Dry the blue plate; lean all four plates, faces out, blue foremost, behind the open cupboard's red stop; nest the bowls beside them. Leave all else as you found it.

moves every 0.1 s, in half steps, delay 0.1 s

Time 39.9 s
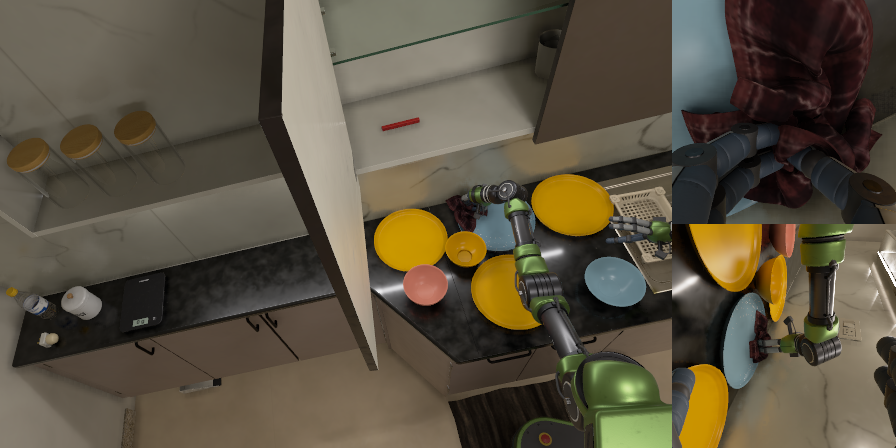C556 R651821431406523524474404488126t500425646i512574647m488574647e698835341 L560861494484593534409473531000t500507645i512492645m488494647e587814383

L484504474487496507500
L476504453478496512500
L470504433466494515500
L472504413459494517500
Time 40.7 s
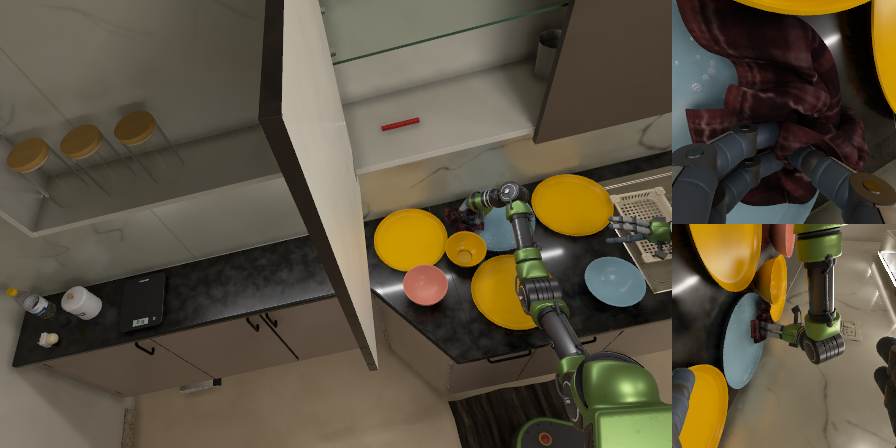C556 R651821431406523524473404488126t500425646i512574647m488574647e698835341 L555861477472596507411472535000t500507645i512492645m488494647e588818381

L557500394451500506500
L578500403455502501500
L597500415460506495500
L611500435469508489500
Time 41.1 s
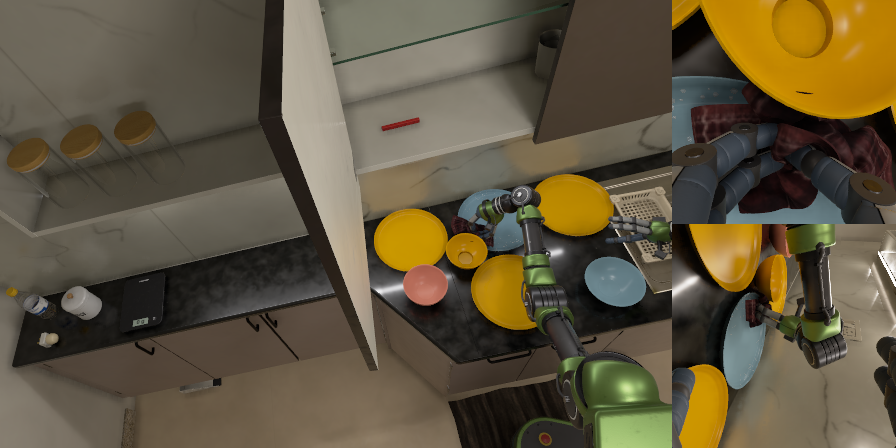C556 R651821431406523524473404488126t500425646i512574647m488574647e698835341 L562860461468593483412477542000t500507645i512492645m488494647e592824377

L622502456478508485500
L628502481490510479500
L629502507502510474500
L622504531512510470500
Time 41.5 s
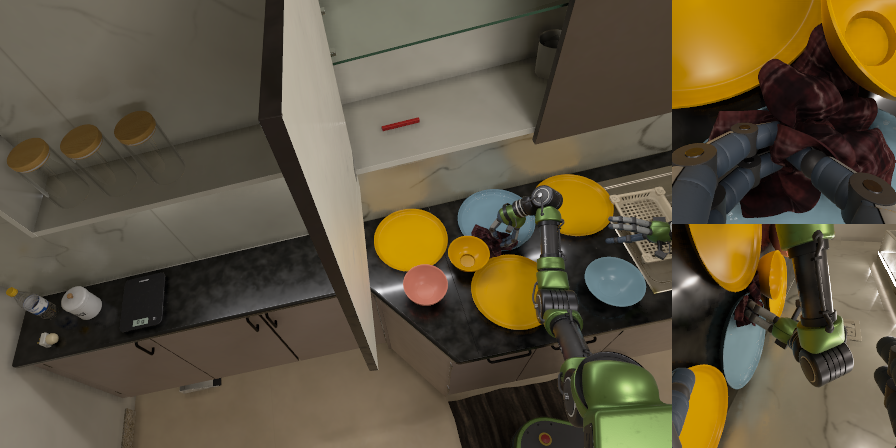C556 R651821431406523524473404488126t500425646i512574647m488574647e698835341 L580860453473592472413489548000t500507645i512492645m488494647e599825375

L613504549522508468500
L597506567530506468500
L578506580537504469500
L557506588542502471500
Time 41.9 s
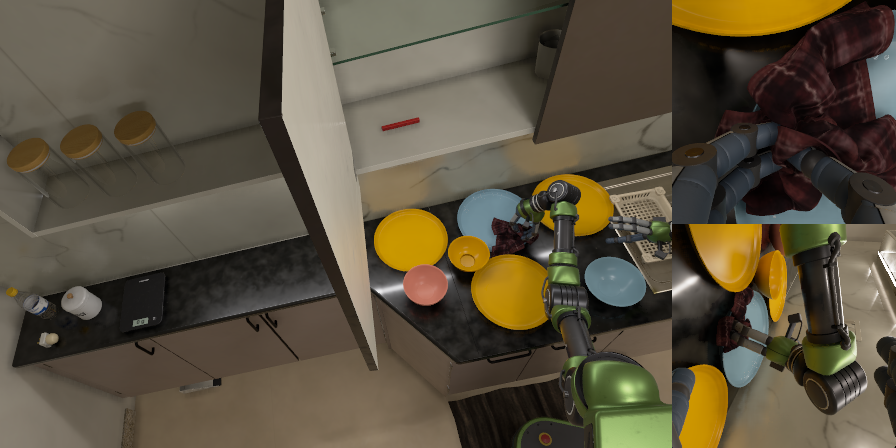C556 R651820431406523524473404488126t500425646i512574647m488574647e698835341 L599861460486597482414498552000t500507645i512492645m488494647e604822377

L541506594543502472500
L519506596545500476500
L501504600546498478500
L481504601548494482500
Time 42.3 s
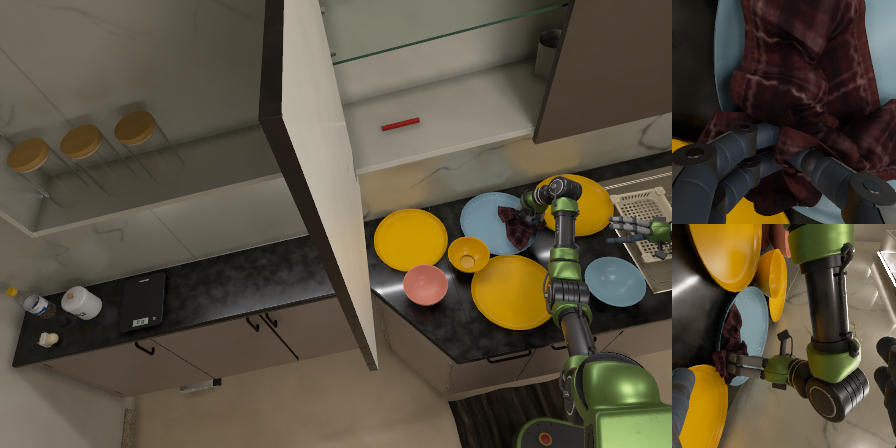C556 R651820430406523524473404488126t500425646i512574647m488574647e698835341 L606861475501600505415498552000t500507645i512492645m488494647e604818379

L462502601548492485500
L440502598546490489500
L419502591542488493500
L400502576535486501500
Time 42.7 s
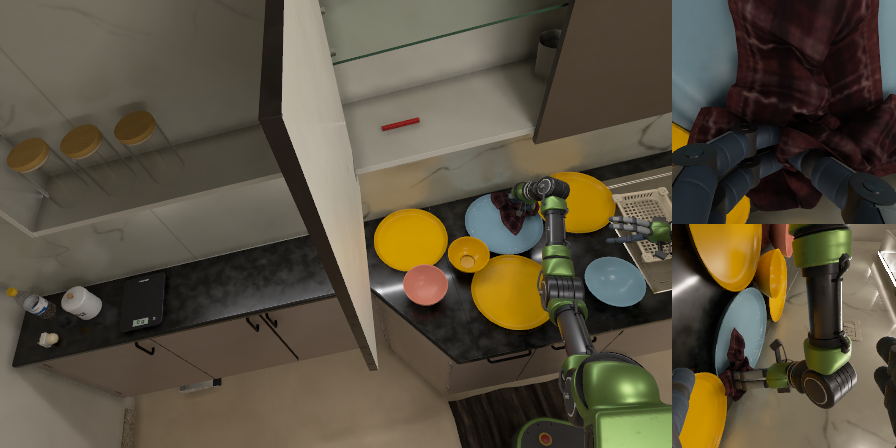C556 R651820431406523524473404488126t500425646i512574647m488574647e698835341 L603861490508596527413494549000t500507645i512492645m488494647e600816381

L387500558528484505500
L376500534517484511500
L370502512507482515500
L371502485495482520500
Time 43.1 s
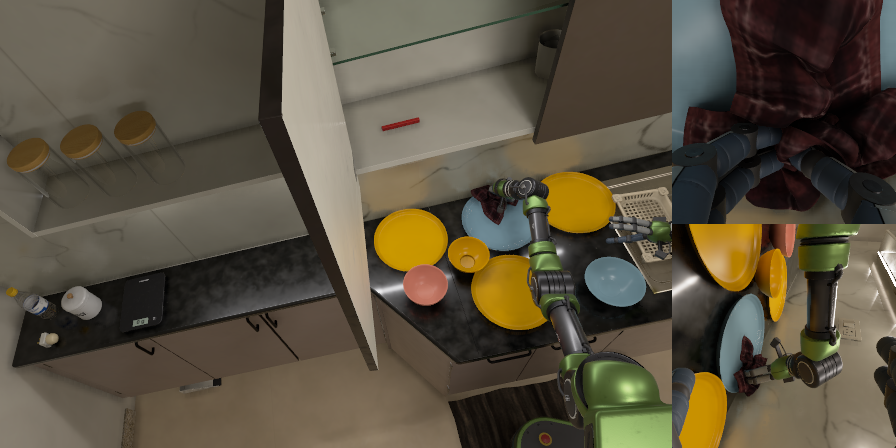C556 R651820431406523524473404488126t500425646i512574647m488574647e698835341 L586860504505589546409485539000t500507645i512492645m488494647e594812384

L375502464485482524500
L385504441475484526500
L399504426467484526500
L418504412460486525500
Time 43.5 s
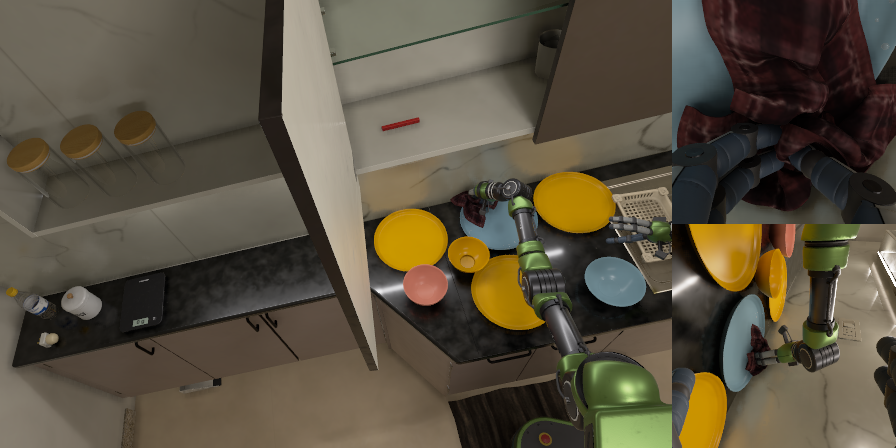C556 R651820431406523524474404488126t500425646i512574647m488574647e698835341 L566860500490591541408476532000t500507645i512492645m488494647e588811385

L438504403457488525500
L459504398454492522500
L475502396452494521500
L494500393451496517500
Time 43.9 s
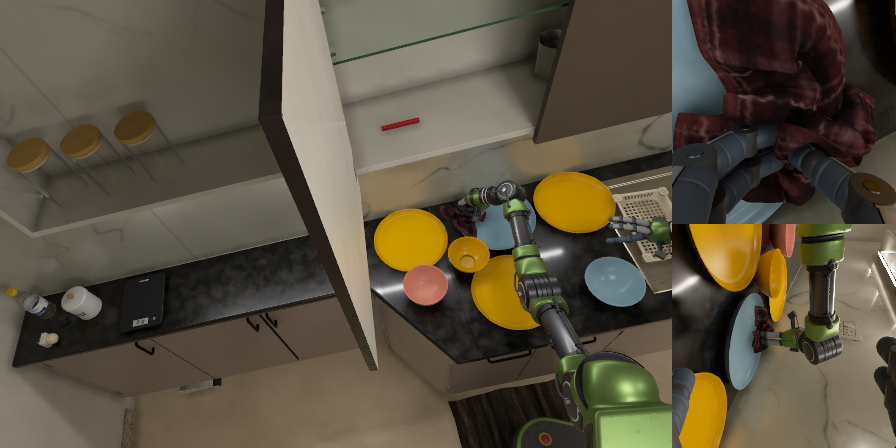C556 R651821431406523524473404488126t500425646i512574647m488574647e698835341 L555861486476595520410471531000t500507645i512492645m488494647e587816382

L510498391448496514500
L531500389449498510500
L552498393449500507500
L574500399453502503500
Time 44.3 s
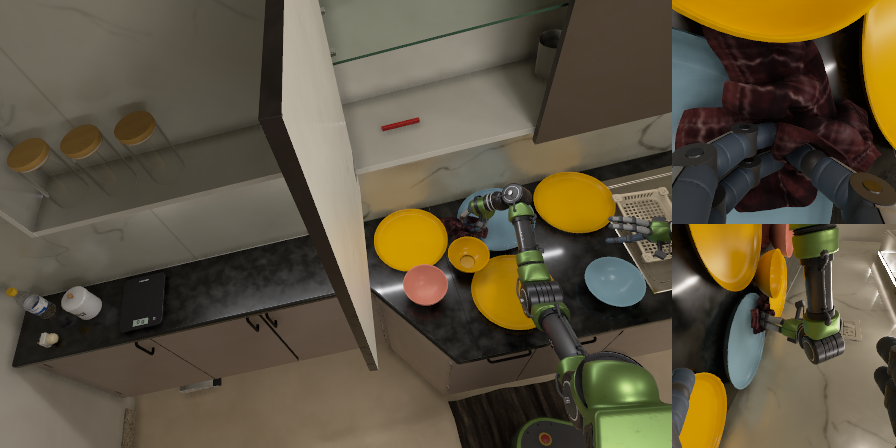C556 R651821431406523524473404488126t500425646i512574647m488574647e698835341 L555860469468595494412472538000t500507645i512492645m488494647e589821379

L592498411459506497500
L610500431467508491500
L622500450476508485500
L629502474487508479500
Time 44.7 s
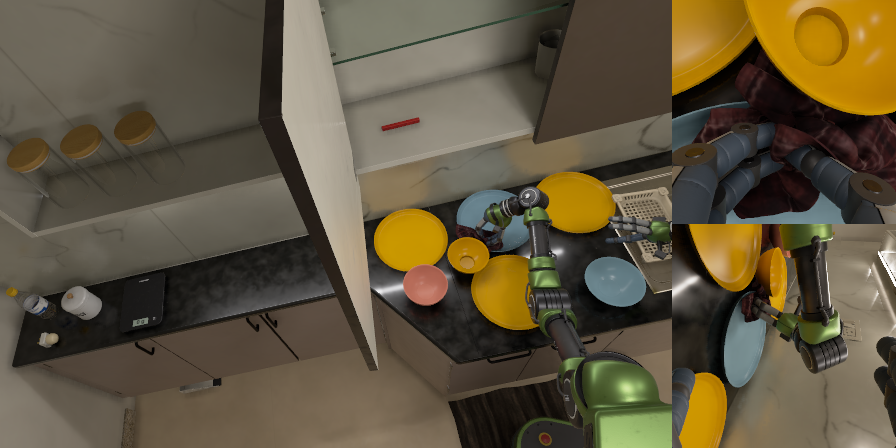C556 R651821431406523524473404488126t500425646i512574647m488574647e698835341 L568860455468591474413482545000t500507645i512492645m488494647e595826375

L630502497498508476500
L625502522511510471500
L617502542519508468500
L601504562527508468500
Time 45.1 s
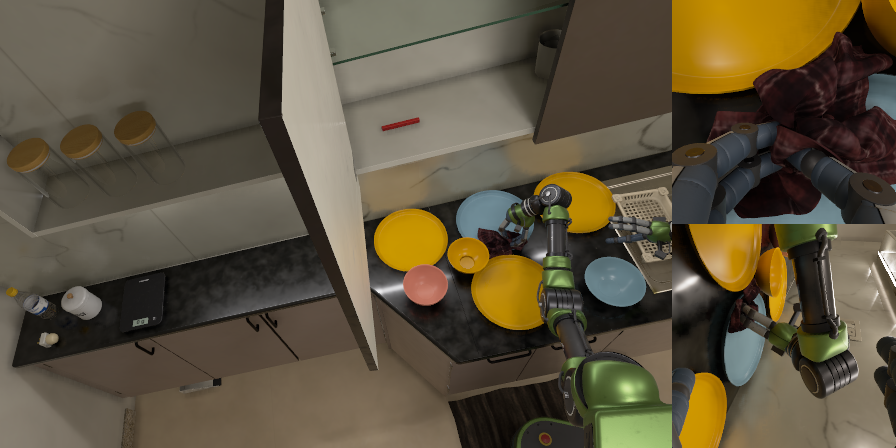C556 R651820431406523524473404488126t500425646i512574647m488574647e698835341 L588860453477593473414493550000t500507645i512492645m488494647e602825375

L585504576535506469500
L566506585539504471500
L548504589540502472500
L522496584538500478500
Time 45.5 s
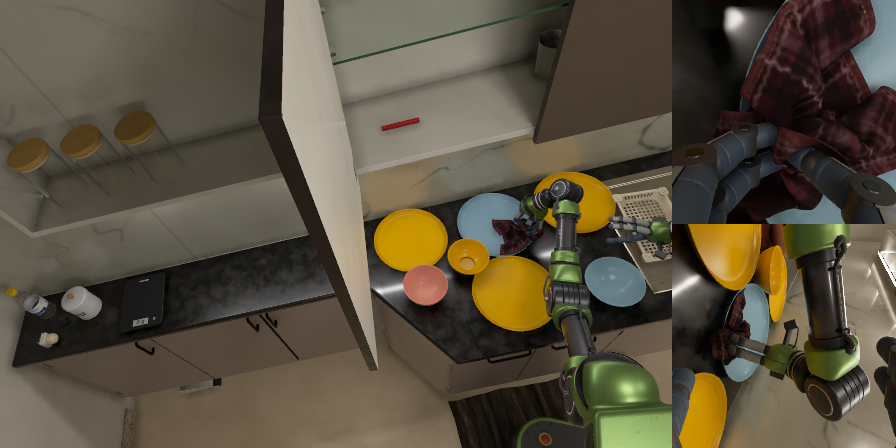C556 R651821431406523524473404488126t500425646i512574647m488574647e698835341 L603861465492599489415499552000t500507645i512492645m488494647e605820378

L496486571534498485500
L464464549521498495500
L440442526510498504500
L424414508500496511500
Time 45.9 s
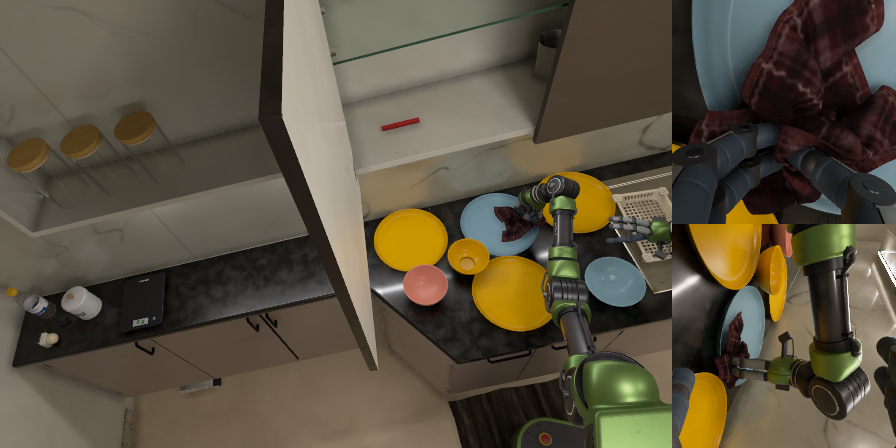C556 R651821431406523524473404488126t500425646i512574647m488574647e698835341 L605859478501600507414497552000t500507645i512492645m488494647e604818380

L421394494495496517500
L420374488492494520500
L423360485489494523500
L426350485489494526500
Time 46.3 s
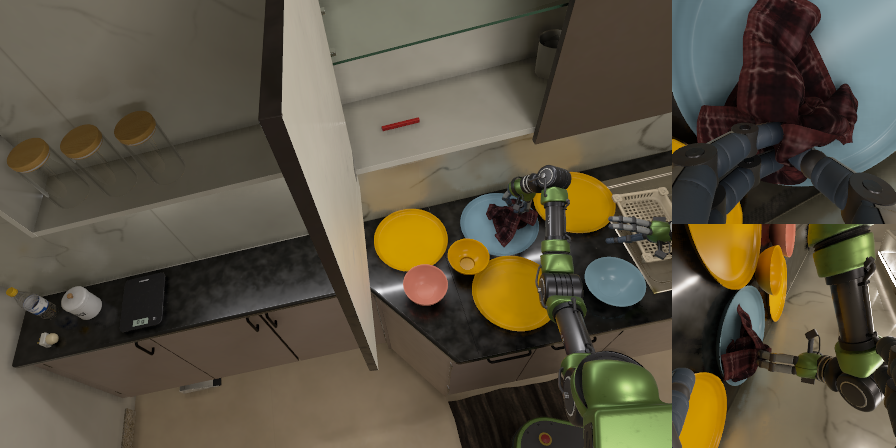C556 R651820431406523524473404488126t500425646i512574647m488574647e698835341 L592844478493600506414491550000t500507645i512492645m488494647e600814383

L426346485488494527500
L426346479487494529500
L423348474485494530500
L420352465484492532500
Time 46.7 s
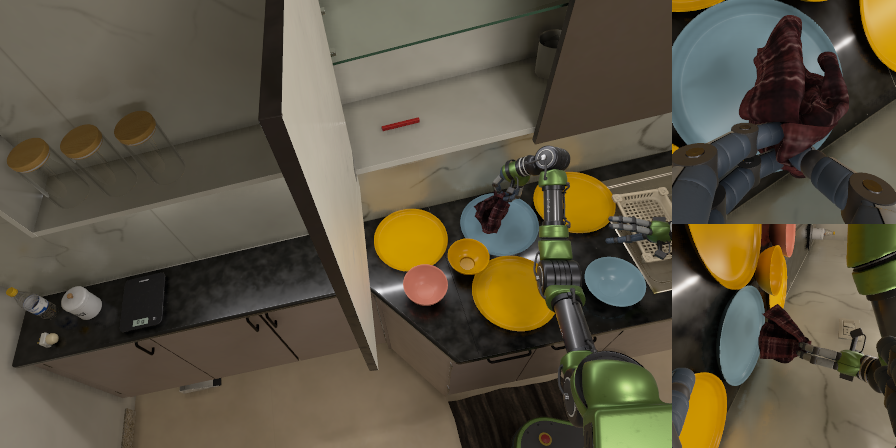C556 R651821431406523524473404488126t500425646i512574647m488574647e698835341 L579820476479598500414482548000t500507645i512492645m488494647e598803388

L416356461484492534500
L417360457483490536500
L421368458483492536500
L435390463485492530500
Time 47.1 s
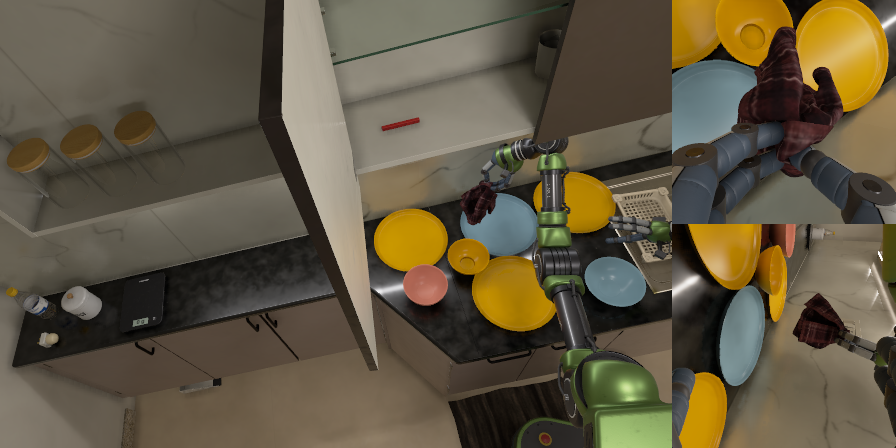C556 R651821431406523524473404488126t500425646i512574647m488574647e698835341 L565797471462592490416471546000t500507645i512492645m488494647e596792392

L451418473489494523500
L473450482
L487474490
L497490494499500504500
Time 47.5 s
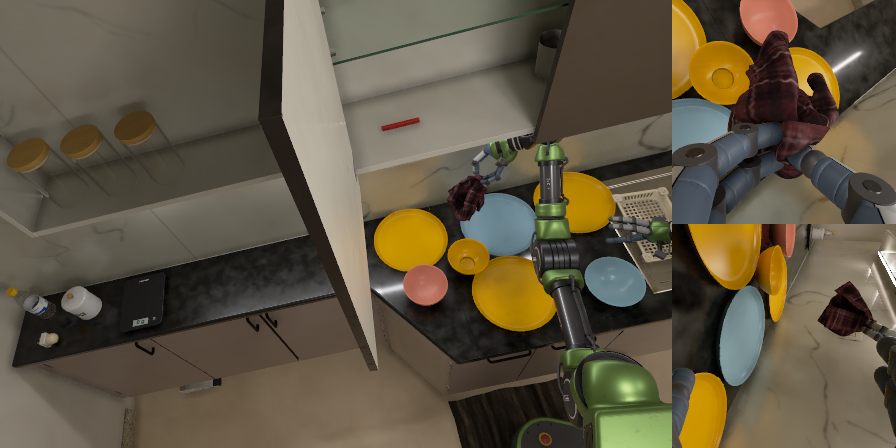C556 R651821431406523524473404488126t500425646i512574647m488574647e698835341 L556783466451585482419463546000t500507645i512492645m488494647e594785394

hold
hold
hold
hold
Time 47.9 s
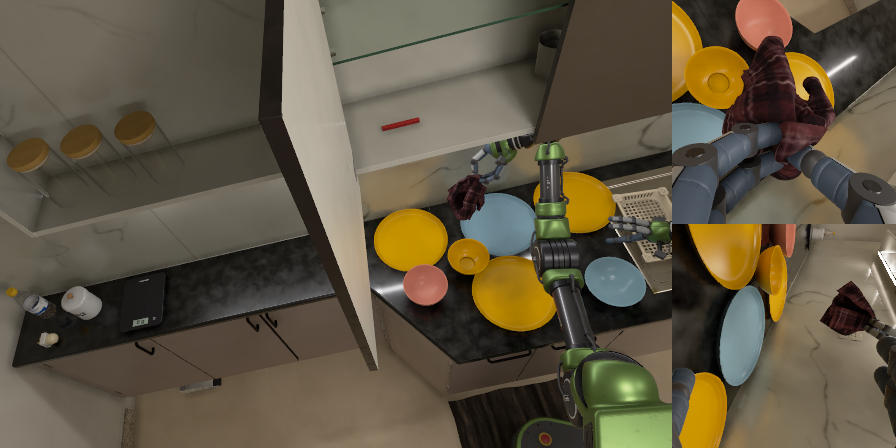C556 R651821431406523524473404488126t500425646i512574647m488574647e698835341 L555781466449584481420462546000t500507645i512492645m488494647e594785394

hold
hold
hold
hold
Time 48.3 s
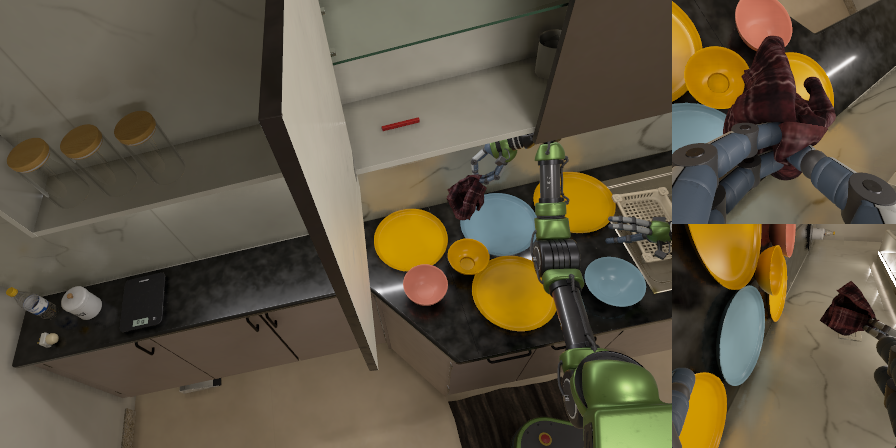C556 R651821431406523524473404488126t500425646i512574647m488574647e698835341 L555781466449584481420462546000t500507645i512492645m488494647e594785394

L501498496
hold
hold
hold
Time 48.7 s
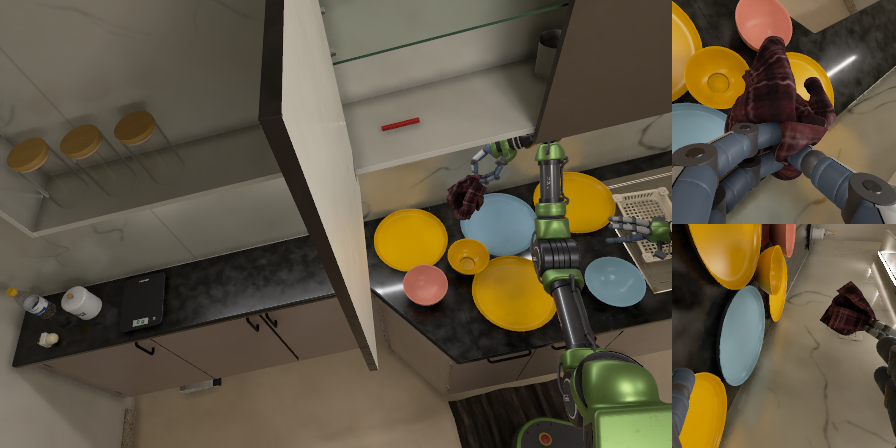C556 R651821431406523524473404488126t500425646i512574647m488574647e698835341 L555781466449584481420462546000t500507645i512492645m488494647e594785394

hold
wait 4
B499502500
B497507501
B495513502
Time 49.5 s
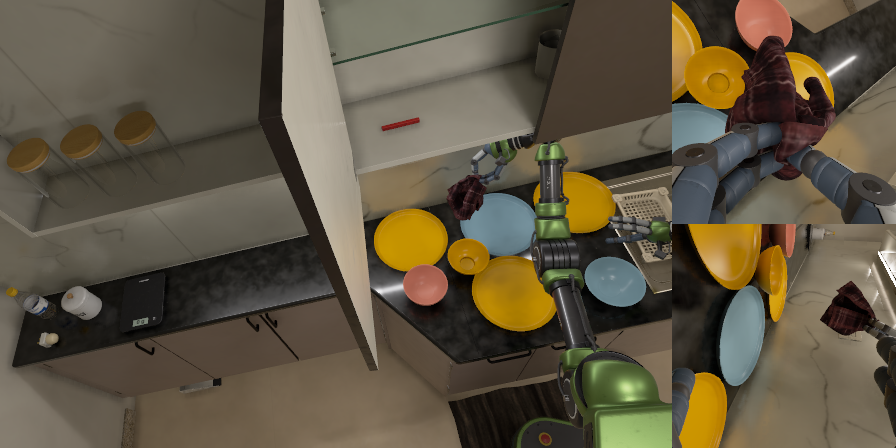C556 R651821431406523524474404488126t500425646i512574647m488574647e697835341 L555781466449584481420461546000t500507645i512492645m488494647e594785394

B492520502
B489526502
B487531503
B485536504
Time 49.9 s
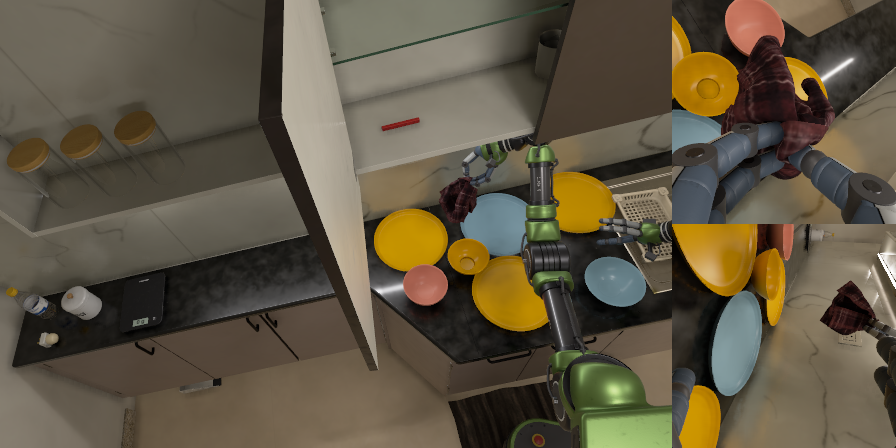C556 R644821430406523523474404488126t500425646i512574647m488574647e689835340 L549781464449584481420461545000t500507645i512492645m488494647e585786392

B483541505
B481546505
B479550506
B477555506
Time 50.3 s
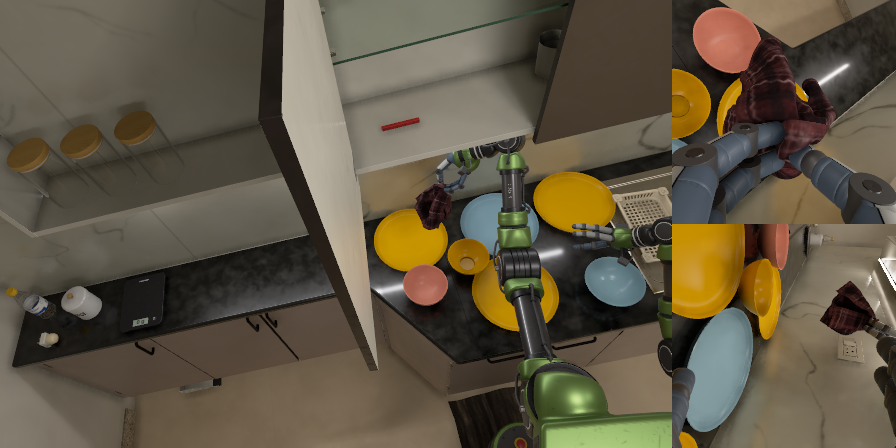C556 R622821427405523522474404488126t500425646i512574647m488574647e670835338 L526781460449584480419461544000t500507645i512492645m488494647e565785389

B476558507
B475561507
B474564507
B472567507
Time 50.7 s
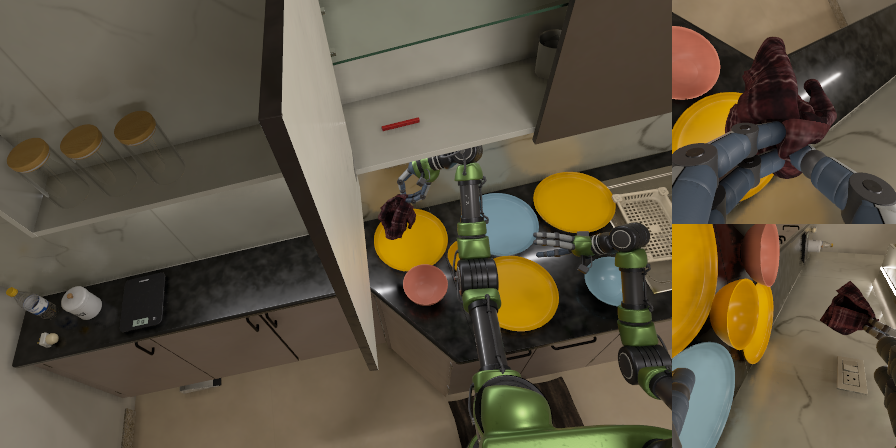C556 R593821422405523520474404487126t500425646i512574647m488574647e643835334 L496781454450584479418461543000t500507645i512492645m488494647e537785383

B471568508
B471569508
B471570508
B471571508
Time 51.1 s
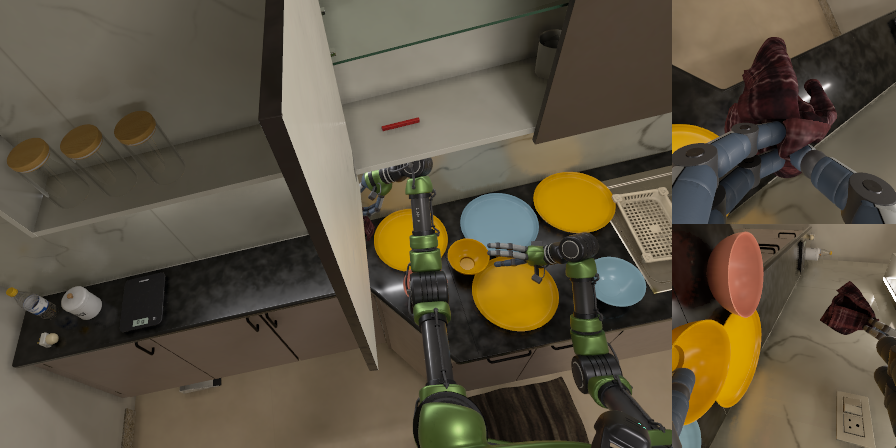C556 R559821416404523518474404487126t500425646i512574647m488574647e611835330 L461781446450584478417462541000t500507645i512492645m488494647e504785376

B471570508
B471569507
B472567507
B473566507
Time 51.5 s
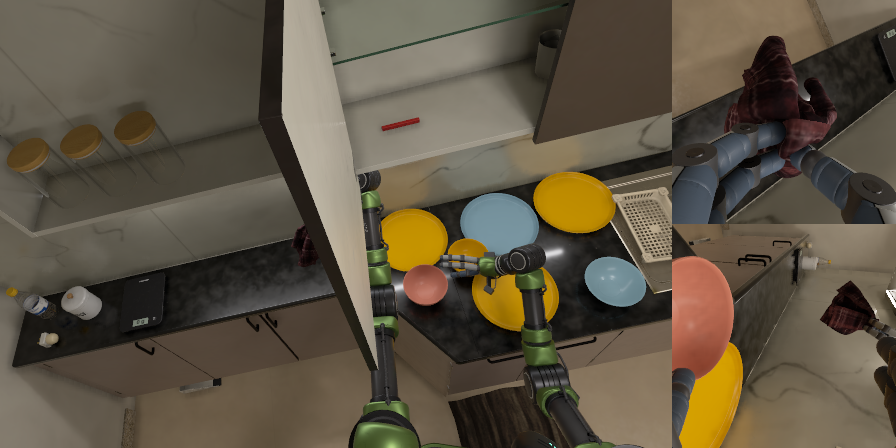C556 R524821410404523516474404486126t500425646i512574647m488574647e578835324 L426781437451584477416462539000t500507645i512492645m488494647e470785368

B474563507
B474560507
B476557507
B478554506
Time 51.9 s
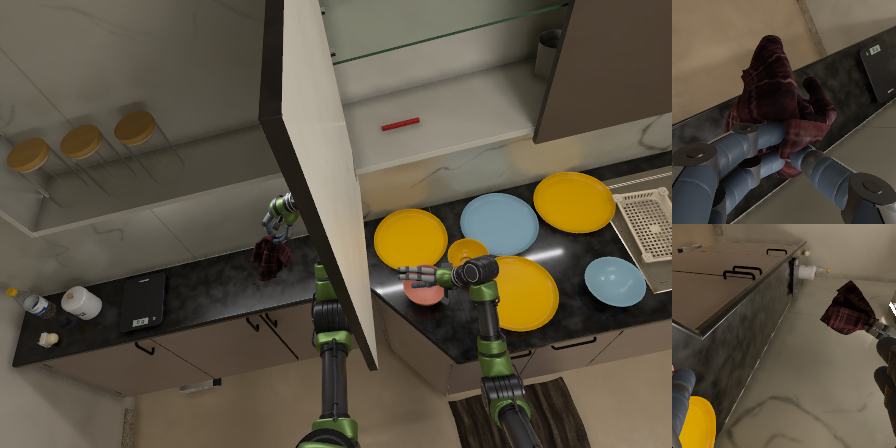C556 R492821403404523514475404486126t500425646i512574647m488574647e548835318 L394781428451584476416462537000t500507645i512492645m488494647e440785360

B480549505
B482544505
B484539505
L506496497500500500500 B486534504
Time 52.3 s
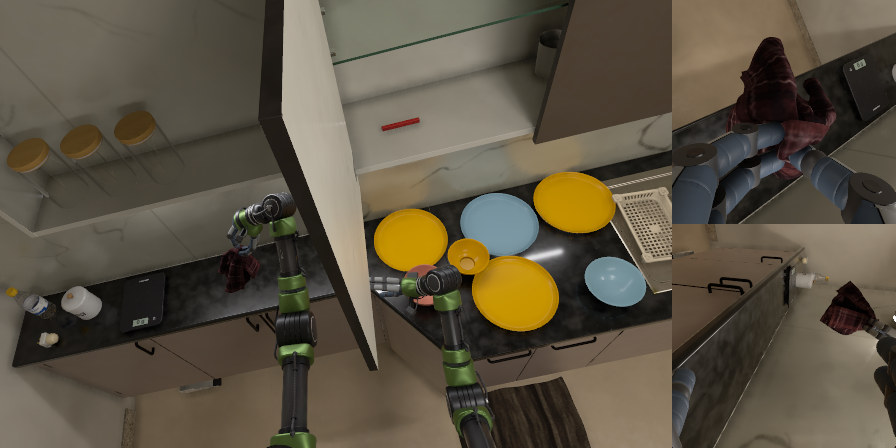C556 R470821397404523513475404485126t500425646i512574647m488574647e525835313 L371781421452584476415462536000t500507645i512492645m488494647e416785353

B488529503
B490523502
B493518502
B495511501
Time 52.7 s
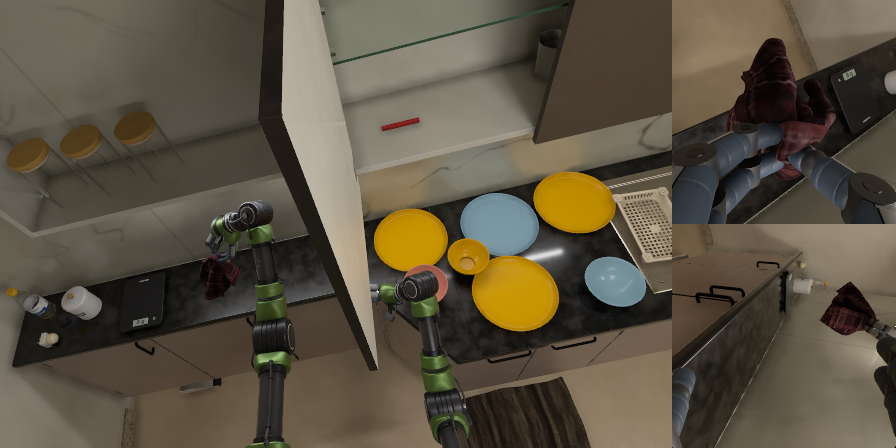C556 R453821393403523512475404485126t500425646i512574647m488574647e511835310 L354781415452584475414462535000t500507645i512492645m488494647e402785349

B498505501
hold
hold
hold
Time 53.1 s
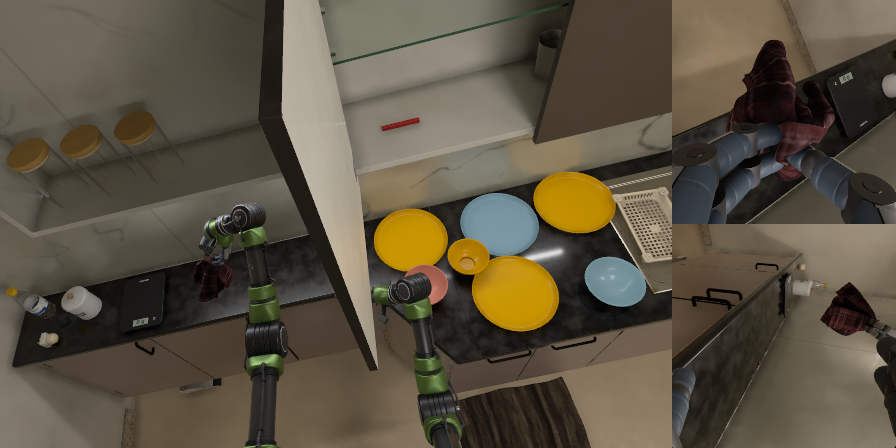C556 R449821392403523511475404485126t500425646i512574647m488574647e508835309 L350781414452584475414462535000t500507645i512492645m488494647e398785348

hold
hold
hold
hold
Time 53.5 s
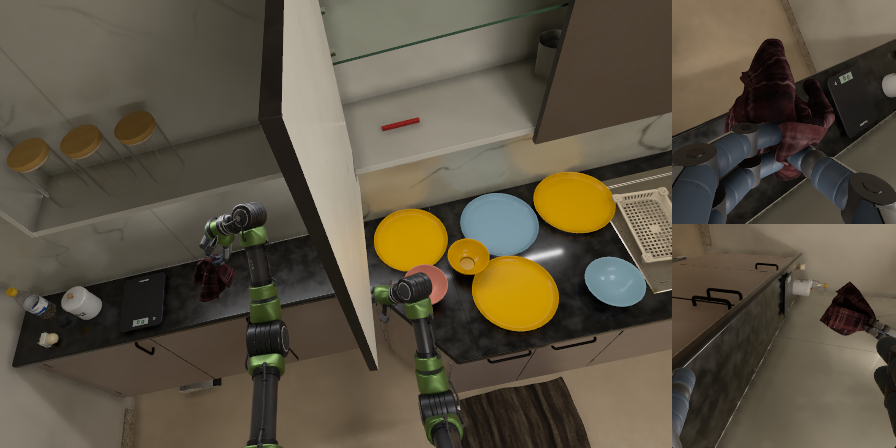C556 R450821392403523511475404485126t500425646i512574647m488574647e508835309 L350781414452584475414462535000t500507645i512492645m488494647e398785348

hold
hold
hold
hold
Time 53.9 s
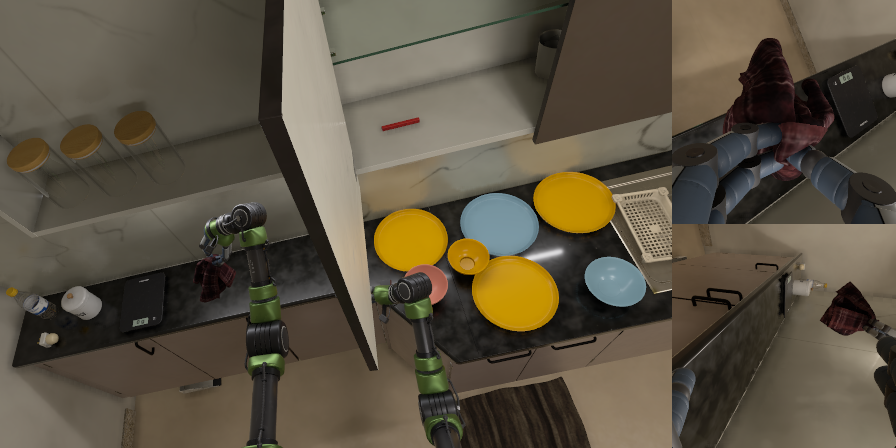C556 R450821392403523511475404485126t500425646i512574647m488574647e508835309 L350781414452584475414462535000t500507645i512492645m488494647e398785348

hold
hold
hold
hold
hold
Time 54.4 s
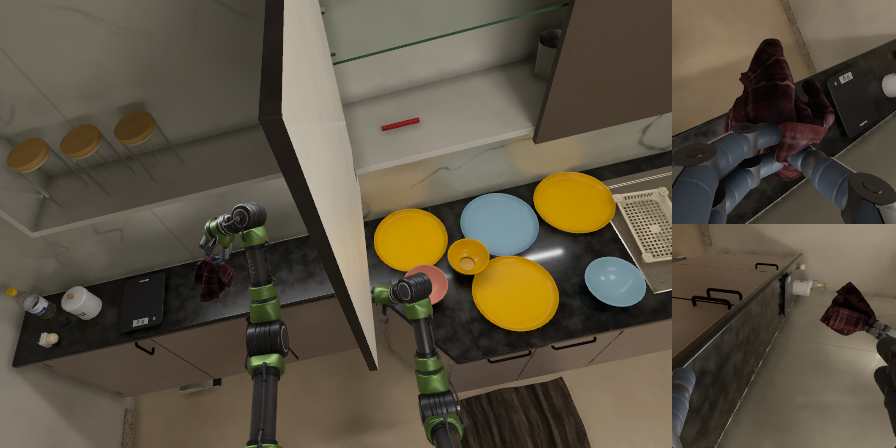C556 R450821392403523511475404485126t500425646i512574647m488574647e508835309 L350781414452584475414462535000t500507645i512492645m488494647e398785348

L493502502503500497500
L483506506507502493500
L464514515511504486500
L445520525516506480500
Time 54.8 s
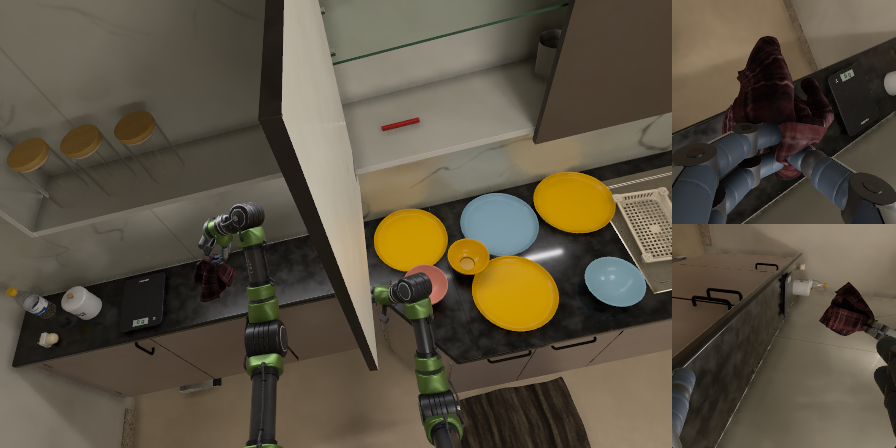C556 R450821392403523511475404485126t500425646i512574647m488574647e508835309 L349782415454586477414463535000t500507645i512492645m488494647e397785348

L425530536521508473500
L412540543527510468500
L412554543529510464500
L418566540530510465500
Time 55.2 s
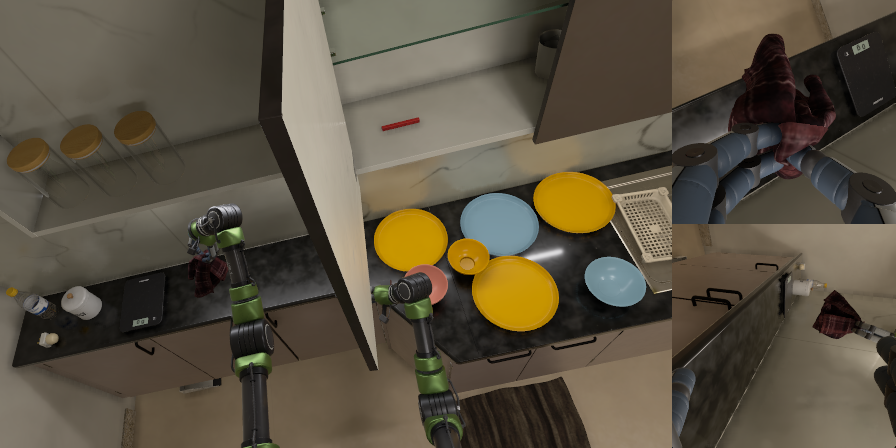C556 R450821392403523511475404485126t500425646i512574647m488574647e508835309 L337788422466593488410472535000t500507645i512492645m488494647e388781347

L433582533527510468500
L445596525525508471500
L462612517522508474500
L473622511519508477500
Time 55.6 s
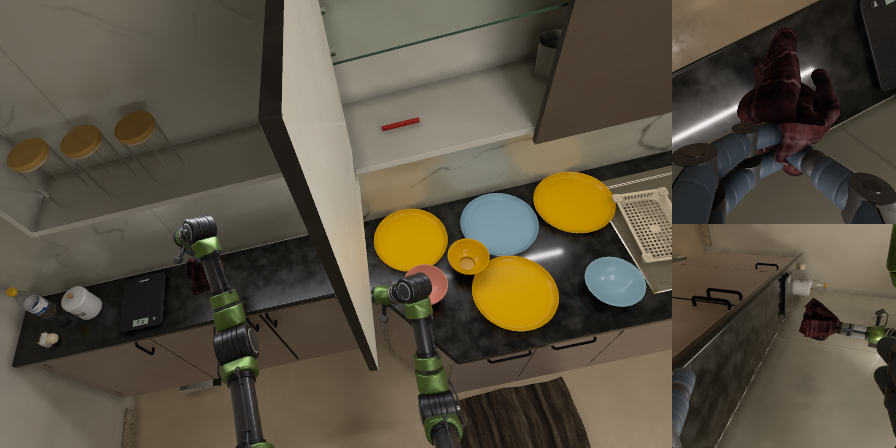C556 R450821392403523511475404485126t500425646i512574647m488574647e508835309 L326801428483599503408483536000t500507645i512492645m488494647e377782344

L480628506519506477500
L483630503518506478500
L483632503518506478500
L485632505518506481500
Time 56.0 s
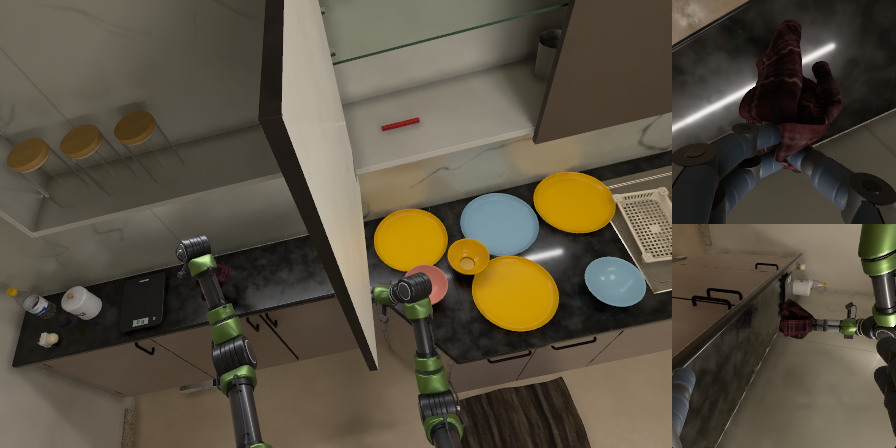C556 R450821392403523511475404485126t500425646i512574647m488574647e508835309 L323822430497599513408492538000t500507645i512492645m488494647e372794340

L486628503517506483500
L487620502515504484500
L489608500512504487500
L493598499510502490500
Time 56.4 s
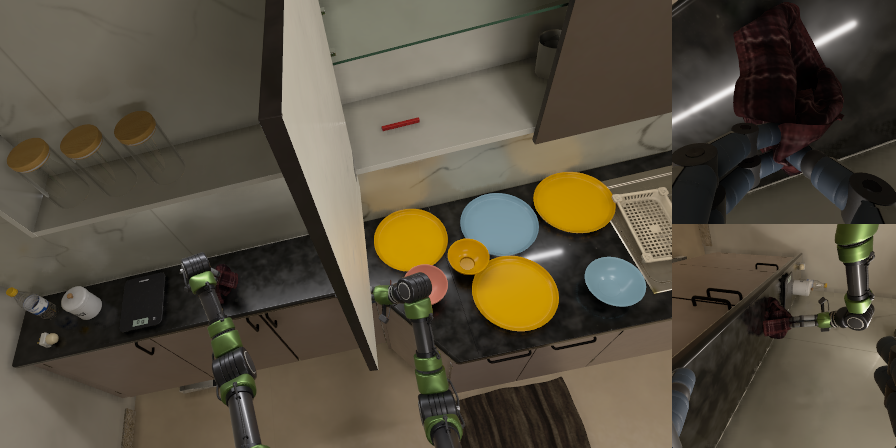C556 R450821392403523511475404485126t500425646i512574647m488574647e508835309 L320843431507597522409497540000t500507645i512492645m488494647e369804335

L496580499507502493500
L500562497
L501540499
L503528497
